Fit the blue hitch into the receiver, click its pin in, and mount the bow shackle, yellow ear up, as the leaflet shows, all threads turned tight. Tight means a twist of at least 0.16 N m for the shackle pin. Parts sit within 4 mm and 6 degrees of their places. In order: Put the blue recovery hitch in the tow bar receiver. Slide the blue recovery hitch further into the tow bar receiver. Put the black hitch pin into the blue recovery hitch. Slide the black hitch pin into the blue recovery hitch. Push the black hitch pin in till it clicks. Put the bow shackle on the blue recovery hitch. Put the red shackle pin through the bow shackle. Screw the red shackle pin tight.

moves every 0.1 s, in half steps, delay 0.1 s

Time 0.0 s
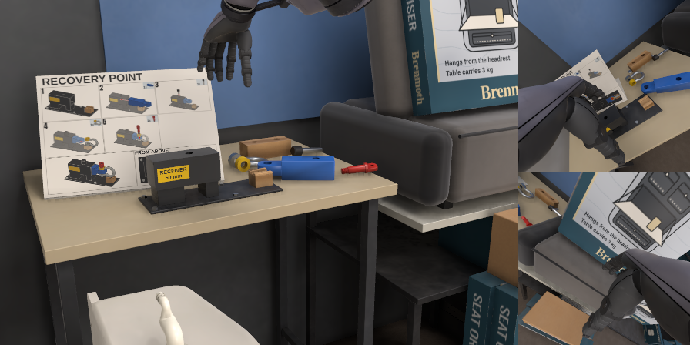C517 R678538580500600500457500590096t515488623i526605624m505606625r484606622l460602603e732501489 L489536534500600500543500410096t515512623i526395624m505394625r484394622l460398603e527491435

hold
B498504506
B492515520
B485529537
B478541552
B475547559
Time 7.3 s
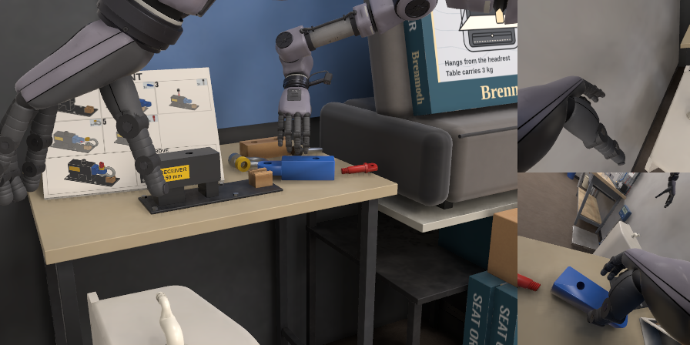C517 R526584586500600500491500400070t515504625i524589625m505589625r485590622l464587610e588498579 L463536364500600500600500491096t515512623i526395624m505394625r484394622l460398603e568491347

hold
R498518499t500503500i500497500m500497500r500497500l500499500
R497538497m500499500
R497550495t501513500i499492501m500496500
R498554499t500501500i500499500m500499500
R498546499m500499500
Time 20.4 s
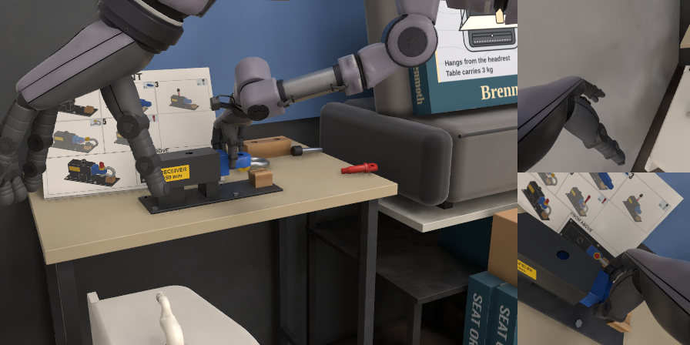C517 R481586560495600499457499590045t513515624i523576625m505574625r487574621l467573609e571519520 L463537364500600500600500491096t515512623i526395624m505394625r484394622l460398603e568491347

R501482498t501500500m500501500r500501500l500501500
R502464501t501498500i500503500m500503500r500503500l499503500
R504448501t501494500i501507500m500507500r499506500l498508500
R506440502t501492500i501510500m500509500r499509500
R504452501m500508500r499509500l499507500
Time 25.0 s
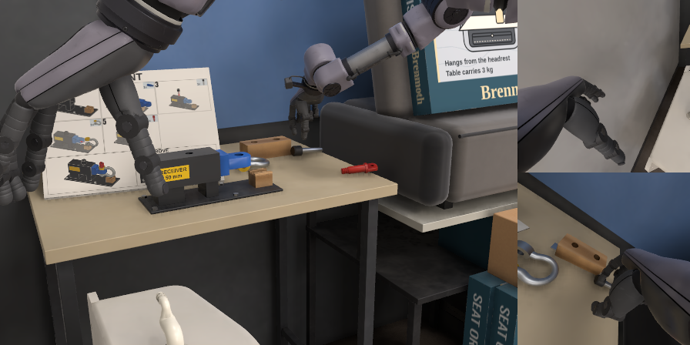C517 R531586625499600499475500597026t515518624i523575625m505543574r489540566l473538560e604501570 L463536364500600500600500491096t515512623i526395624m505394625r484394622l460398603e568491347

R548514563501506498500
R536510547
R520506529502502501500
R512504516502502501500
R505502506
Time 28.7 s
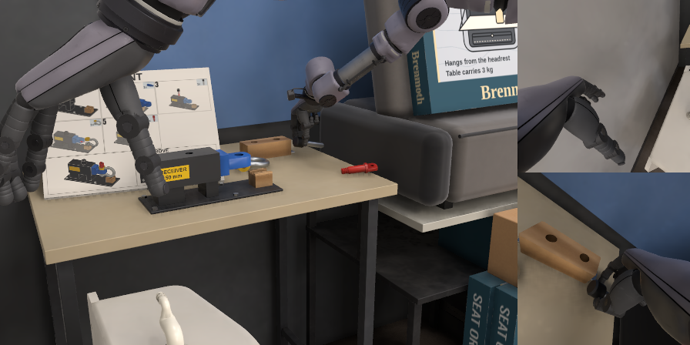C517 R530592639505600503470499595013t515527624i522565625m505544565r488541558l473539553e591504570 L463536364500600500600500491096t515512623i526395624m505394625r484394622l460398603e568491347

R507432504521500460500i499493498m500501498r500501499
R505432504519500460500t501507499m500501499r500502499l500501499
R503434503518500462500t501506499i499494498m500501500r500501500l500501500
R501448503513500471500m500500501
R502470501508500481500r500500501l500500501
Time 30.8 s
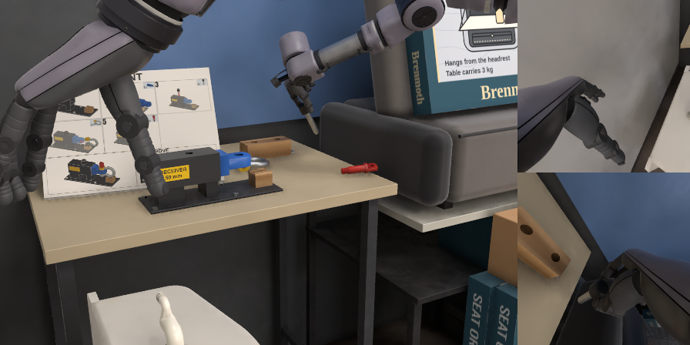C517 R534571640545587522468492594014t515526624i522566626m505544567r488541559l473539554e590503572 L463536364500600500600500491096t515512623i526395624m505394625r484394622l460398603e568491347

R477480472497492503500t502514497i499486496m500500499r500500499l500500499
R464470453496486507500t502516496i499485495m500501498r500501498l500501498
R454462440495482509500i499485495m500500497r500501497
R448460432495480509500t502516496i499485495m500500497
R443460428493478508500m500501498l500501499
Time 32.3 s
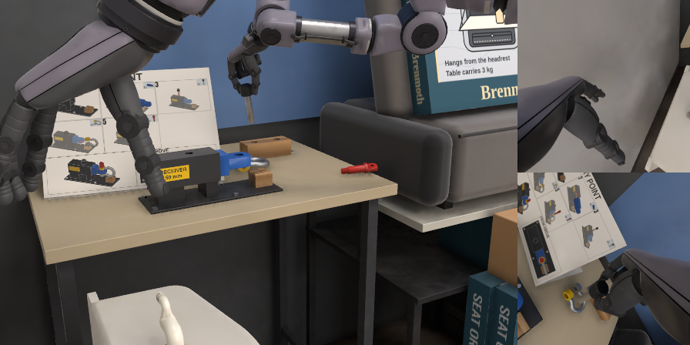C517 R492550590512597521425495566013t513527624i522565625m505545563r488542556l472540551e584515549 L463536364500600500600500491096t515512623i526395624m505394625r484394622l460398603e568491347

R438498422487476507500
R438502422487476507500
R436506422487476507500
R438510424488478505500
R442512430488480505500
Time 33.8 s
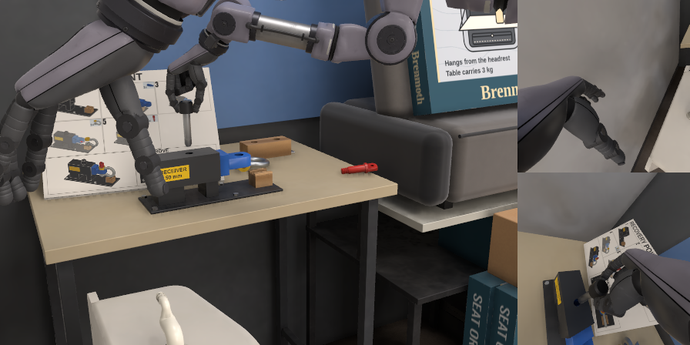C517 R461553552498600503406497534013t514527624i522565625m505545563r488542556l472540551e562518523 L463536364500600500600500491096t515512623i526395624m505394625r484394622l460398603e568491347

R499514502
R500514500
R500514500
R500516500
R500516500
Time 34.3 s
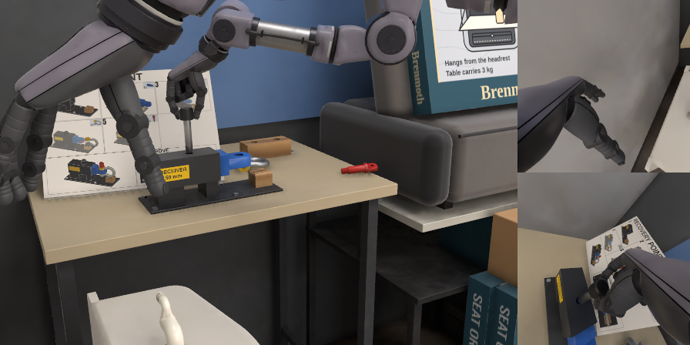C517 R461557553499600502406499533013t514527624i522565625m505545563r488542556l472540551e562518524 L463536364500600500600500491096t515512623i526395624m505394625r484394622l460398603e568491347

R500516500
hold
hold
hold
R498516499t505525492i498475490m500499500
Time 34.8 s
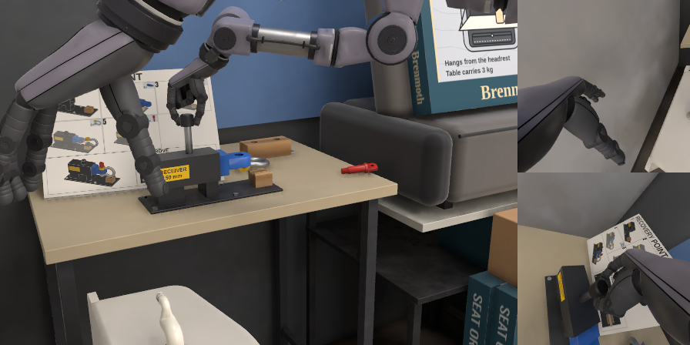C517 R461560553499600502406498533013t514527624i522565625m505545563r488542556l472540551e563518524 L463536364500600500600500491096t515512623i526395624m505394625r484394622l460398603e568491347

R498532499t506537483i497464481
R500542500t507538483i497463480
R502542501t507539482
R504542495t508532485
R509544486499500498500t506517492i498476486m500501500
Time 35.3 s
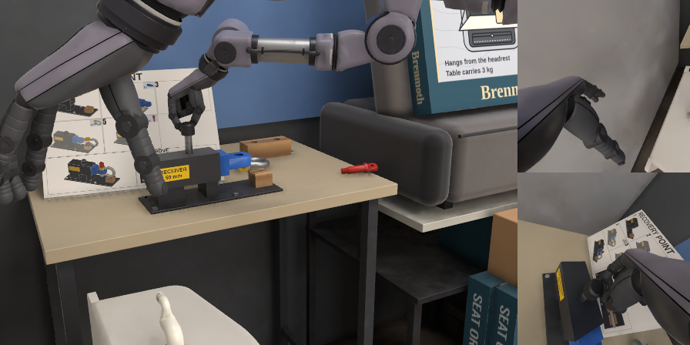C517 R460567554498600503406497533000t513549617i521551621m505544563r488542556l472540551e563518524 L463537365500600500600500491096t515512623i526395624m505394625r484394622l460398603e568491347

R503532490t507515493
R504530489t507511494i499484490
R502520486t504502500i500497499m500500502r500500502l500499501
Rt500483507i501517508m500498507r500498506l500499504
Rt504468509i503532510m500499508r500498507l501497506
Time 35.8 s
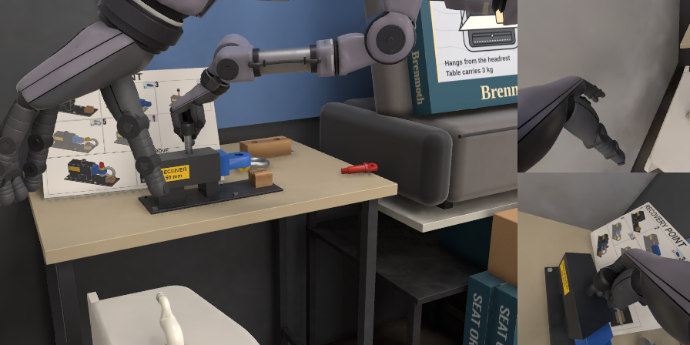C517 R461574554499600503406498533000t511554615i520539615m505545563r488542556l472540551e562518524 L463537365500600500600500491096t515512623i526395624m505394625r484394622l460398603e568491347

R500508487t503470507i503535509m500500506l501498506
Ri503537508m500500505r500499505l500499504
R497500495t502490501i502517502l500500503
R501488498t501495501i500501500
R500476494i499494500m500500502
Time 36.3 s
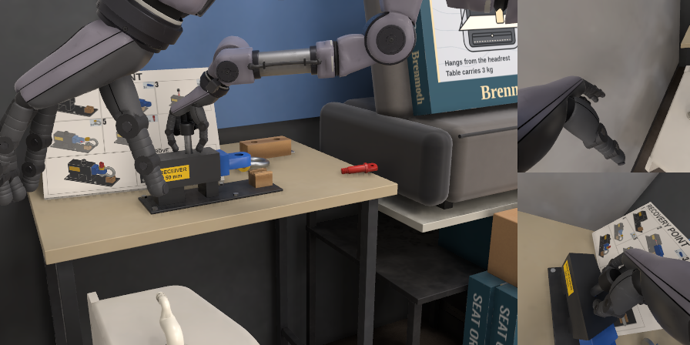C517 R461575553500600503406499533025t514522624i523579626m505544573r489540566l473538559e562518524 L463537364500600500600500491096t515512623i526395624m505394625r484394622l460398603e568491347

R500466494
R500462494
R500468494
R501480496
R500490500m500500499
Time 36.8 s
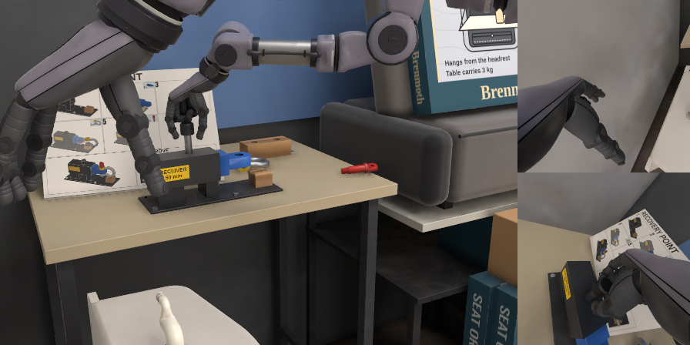C517 R461567551499600502406499533023t515520624i523573626m505544575r489540566l473538560e563518522 L463536364500600500600500491096t515512623i526395624m505394625r484394622l460398603e568491347

R500498500
hold
Rt500502500i500498500
Rt500505500i499494500
hold
Rt500505500i499494500
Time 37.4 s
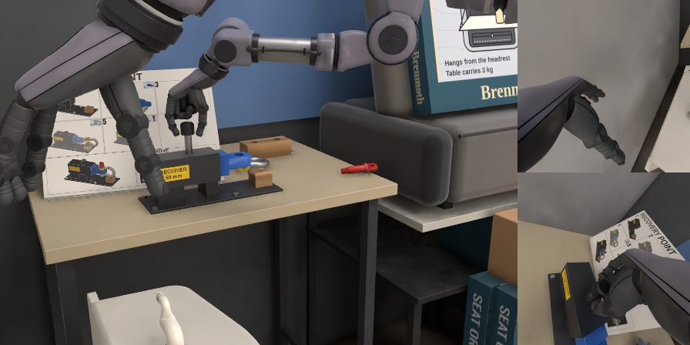C517 R461566551500600503406499533019t515523624i522569626m505544574r489540566l473538560e563518522 L463536364500600500600500491096t515512623i526395624m505394625r484394622l460398603e568491347

Rt500504500i499494500
Rt500504500i499496500
Rt502514496i499486495m500500499r500500499l500500499
Rt503529490i498472487m500500497r500500497l500500497
Rt505539482i497463479
R500506500m500500497r500500497
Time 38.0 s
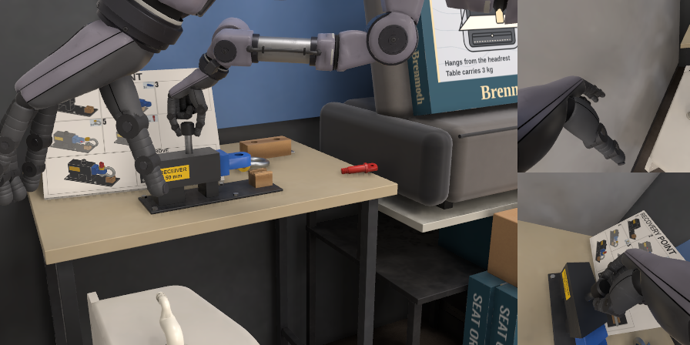C517 R461566551500600503406499533013t514526624i522564625m505544573r489540565l473538559e563518522 L463536364500600500600500491096t515512623i526395624m505394625r484394622l460398603e568491347

R500512500t508539483i497463480m500500497r500500497l500500498
R502516501m500500497l500500498
R502520501t512537483i497463479m500500497r500500497l500500498
R502520501m500500497r500501497l500500498
R503520499
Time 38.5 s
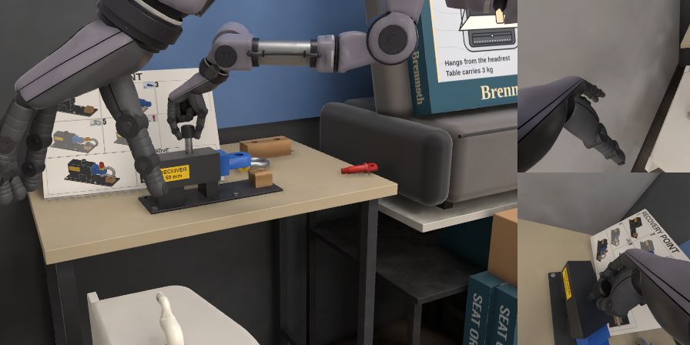C517 R461569551499600503406498533010t509529623i522564625m505544568r489540560l473538555e563518522 L463536364500600500600500491096t515512623i526395624m505394625r484394622l460398603e568491347

R505524497t513537483m500500497r500501498l500501498
R505528497
R503522499t514537483m500500497r500501498l500501498
R503512499
R503494499
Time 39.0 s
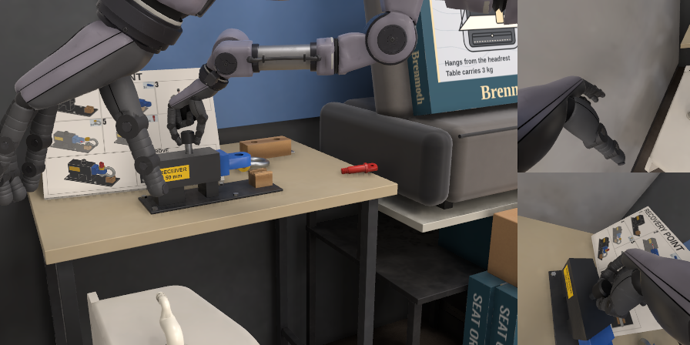C517 R461572551499600503406499533010t509529623i522563625m505544564r488541557l473539553e562518522 L463537364500600500600500491096t515512623i526395624m505394625r484394622l460398603e568491347

R503478499m500501499r500501499l500501499
R500458500t513535485i498465482
R498440499t512537484i497463481l500501499
R496444499t506538483i497462479
R495460496t504536483i497461478
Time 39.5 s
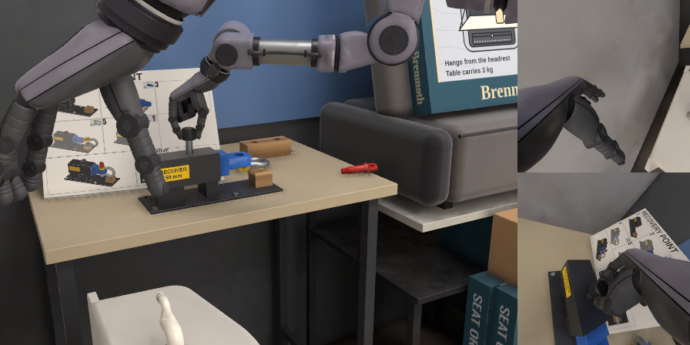C517 R462565551500600503406499533011t515529624i522565626m505545563r488543556l472540551e563518522 L463536364500600500600500491096t515512623i526395624m505394625r484394622l460398603e568491347

R496480499t504534485i497464481
R500494500t507525491i497471487m500501499r500501499l500501499
R499496502t510517495i498479492
Rt510521493i498475489
Rt510526491i498471487
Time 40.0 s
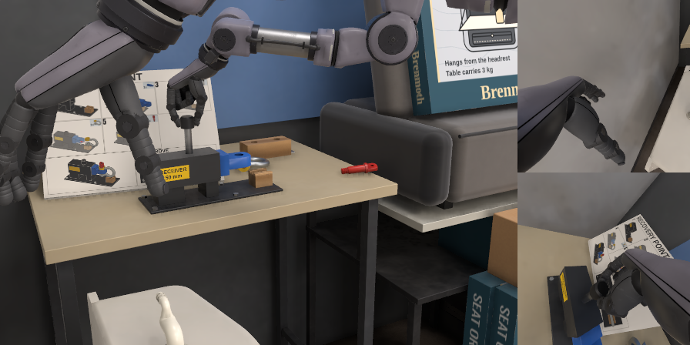C517 R461561551500600503406499533011t509529623i522564626m505546562r488543555l472541550e563518522 L463536364500600500600500491096t515512623i526395624m505394625r484394622l460398603e568491347

Rt507531488i497468485m500499501r500500501l500500501
R500500500t508536484i497464480
R499510502496500501500t508538483i497462479
R501522504493500502500t510537483
R501530504i497463479
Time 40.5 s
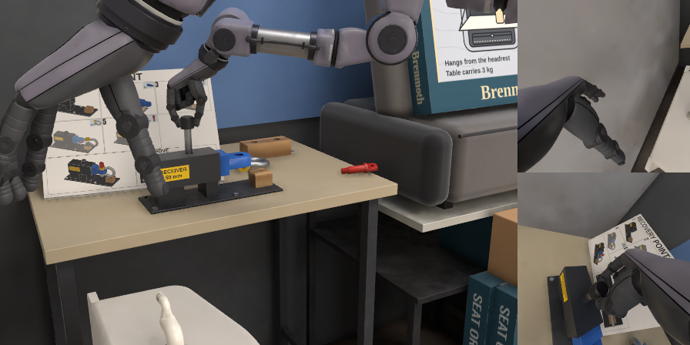C517 R461562551499600501406499533010t510529623i522563625m505545563r488544556l472541551e563518523 L463536364500600500600500491096t515512623i526395624m505394625r484394622l460398603e568491347

R499532502
R500534500
R503536499
R505538497
R507540498t510537483i497465480
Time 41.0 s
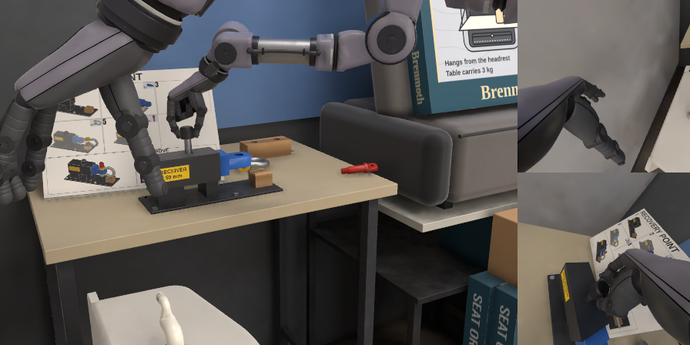C517 R460568552498600500406498533010t509529623i522562625m505545563r488544556l472541551e563518524 L463536364500600500600500491096t515512623i526395624m505394625r484394622l460398603e568491347

hold
R505516497
hold
hold
R506504500t511528490i498473487
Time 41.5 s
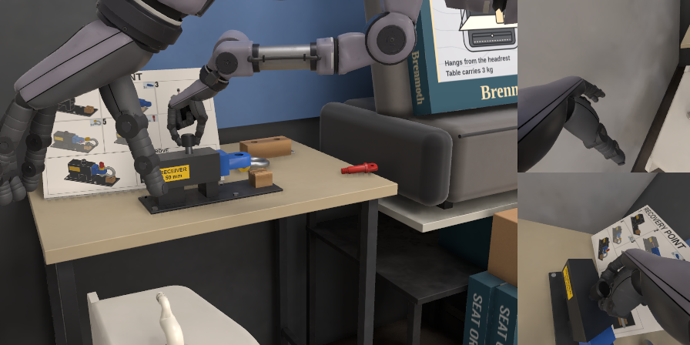C517 R460572552498600500406498533009t506529623i522562624m505545563r488544556l472541551e563518524 L463536364500600500600500491096t515512623i526395624m505394625r484394622l460398603e568491347

R506498500t504510498i499490497
R504496499t500499500i500499500
Ri500501500
R502496501
R502494501t500500499i500500499
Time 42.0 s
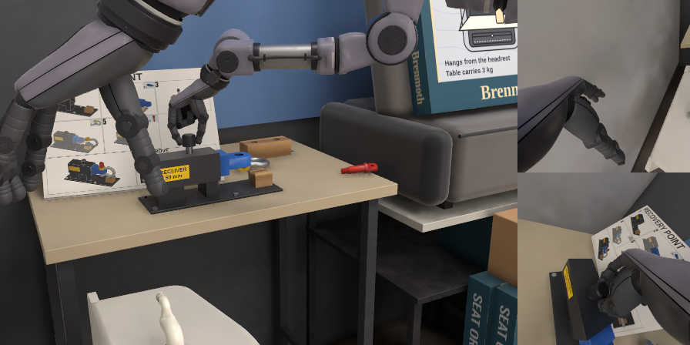C517 R461571552498600500406499533012t505527623i522564625m505545563r488544556l472541551e563518524 L463536364500600500600500491096t515512623i526395624m505394625r484394622l460398603e568491347

R500492500t500497500i500501500
R500486500t503492501i500506500m500499503r500499503l500499502
R501472498t506491501i501510500m500499506r500499505l500499504
R501462498t507494501i501509500m500500507r500499505l500499504
R501466498t506498501i500504500m500500506r500499505l500499505
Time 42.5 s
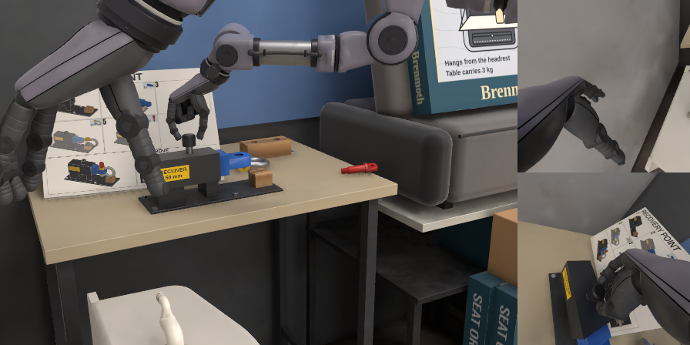C517 R461568552499600500406499533021t508521623i523570625m505544565r488543558l472540553e563518524 L463536364500600500600500491096t515512623i526395624m505394625r484394622l460398603e568491347

R501478498t504500501i500500501m500500506r500499504
Rr500498504l500499503
R500498500r500498503l500498503
Rt501500500
Rt501504500i500496500m500500501r500500501
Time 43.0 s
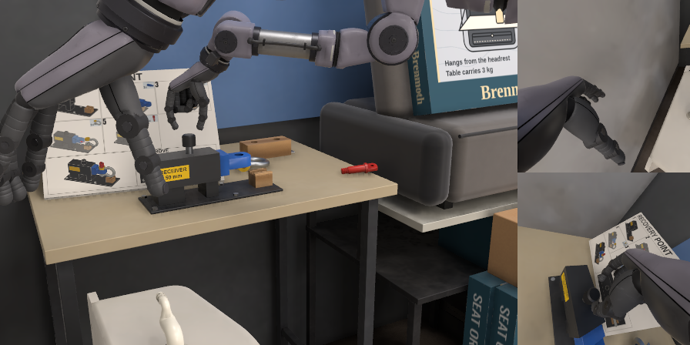C517 R461562551499600500406499533025t514519624i523574626m505544574r489540565l473537559e563518524 L463536364500600500600500491096t515512623i526395624m505394625r484394622l460398603e568491347

Rt500505500i499494500
Rt500505500i499494500
Rt500504500i499493500
Rt500504500i499493500
Rt500504500i499493500
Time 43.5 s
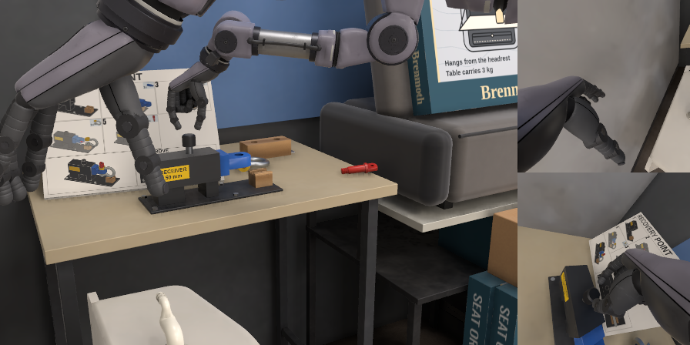C517 R461562551499600500406499533015t515525624i522566626m505544574r489540566l473537560e563518524 L463536364500600500600500491096t515512623i526395624m505394625r484394622l460398603e568491347

Rt500504500i499493500
Rt500505500i499493499
Rt500505500
Rt500505500
Rt500505500
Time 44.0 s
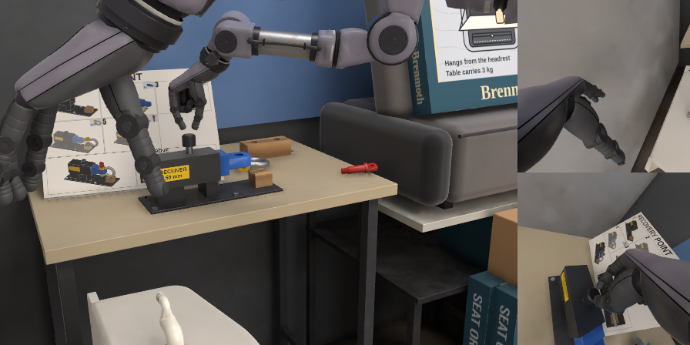C517 R461563551499600500406499533003t515531625i521556625m505544574r489540566l473537560e563518524 L463536364500600500600500491096t515512623i526395624m505394625r484394622l460398603e568491347

Rt500505500
Rt501504499i500497499m500500499
Rt501509497i499490497m500500497r500500498l500501498
Rt500502500i500499500m500499500r500500501l500501500
Rt500506499i500497499m500500499r500500499l500500499
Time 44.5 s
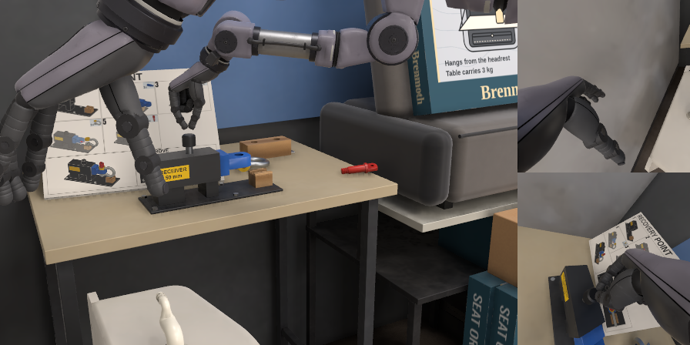C517 R461563551499600500406499533000t516539623i521551624m505544573r489540565l473538559e563518524 L463536364500600500600500491096t515512623i526395624m505394625r484394622l460398603e568491347

Rt499498501i500505501m500500502r500500501l500500501
hold
Rt500497501i500503501m500500501
R500502500
R500506500
R500510500
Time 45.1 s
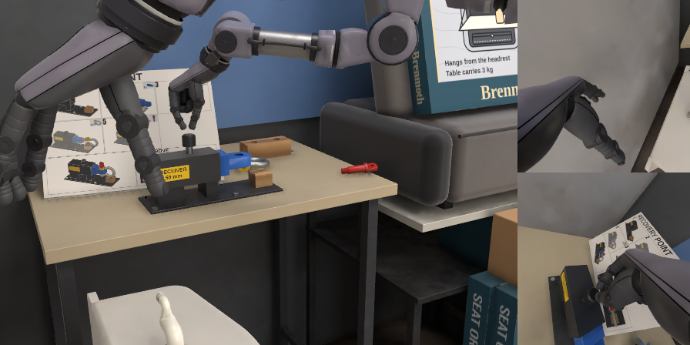C517 R461563551499600500406499533000t515537625i521555625m505544574r489540566l473538559e563518524 L463536364500600500600500491096t515512623i526395624m505394625r484394622l460398603e568491347

R500510500
R500510500
R500512500
R500512500
R503516499
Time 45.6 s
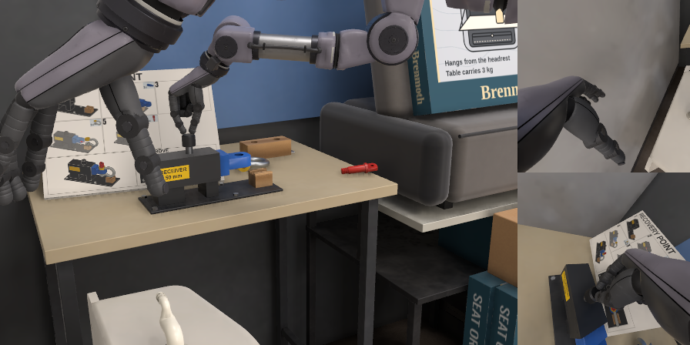C517 R461565551498600500406499533000t515537625i521555625m505544574r489540566l473538559e563518524 L463536364500600500600500491096t515512623i526395624m505394625r484394622l460398603e568491347

R503520499
R503520499
R503520499
R504520499
R504520499
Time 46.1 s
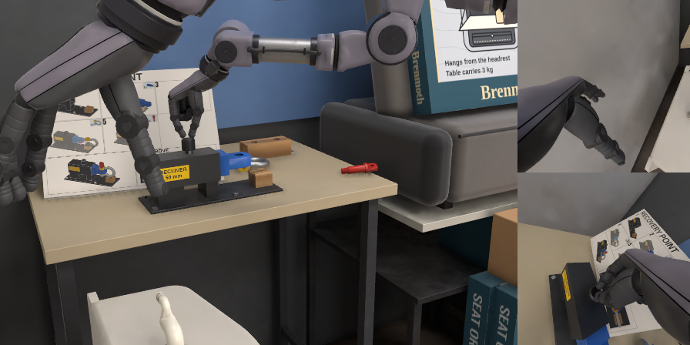C517 R461568551499600500406499533000t515537625i521555625m505544574r489540566l473538559e563518524 L463537364500600500600500491096t515512623i526395624m505394625r484394622l460398603e568491347

R502520501
R502520501
R503520499t500500499
R504522499
hold
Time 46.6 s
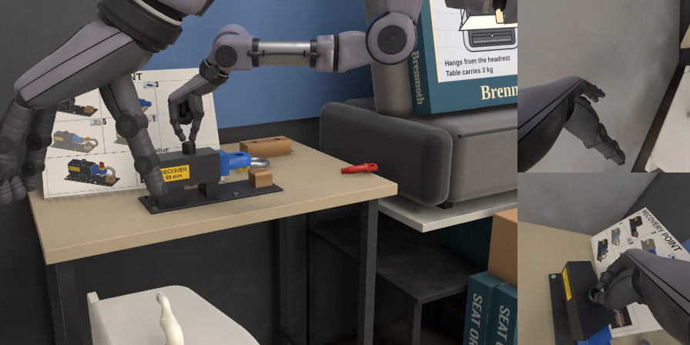C517 R460569552498600500406499533000t515535625i521555625m505544574r489540566l473538559e563518524 L463536364500600500600500491096t515512623i526395624m505394625r484394622l460398603e568491347

R507522498t500503499
Rt499504500
hold
R506514500t499498500i500506500
R506502500t500493500i501509500
R504484499t500487500i501512500
R500462500t500484500i501512500
